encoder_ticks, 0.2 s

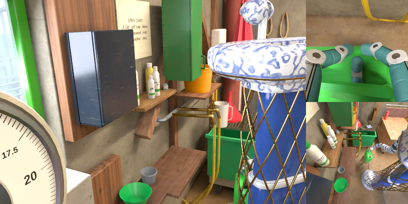R joints 10 1 17 14 -89 26 -160, 517 -265 791, 34 71 -62, 46 -70 -54, 12, tips 0 -15 147, 12 7 147, -11 6 146. Torso joints 868. Camera -986 905 1921, 92 -28 -28, -31 -95 -5
2159,2058,2238,2206,1035,2341,233,12,0,-15,147,12,7,147,-11,6,146,868

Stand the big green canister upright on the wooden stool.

2145,2066,2236,2194,1024,2339,226,10,0,-14,147,13,7,147,-10,5,146,868
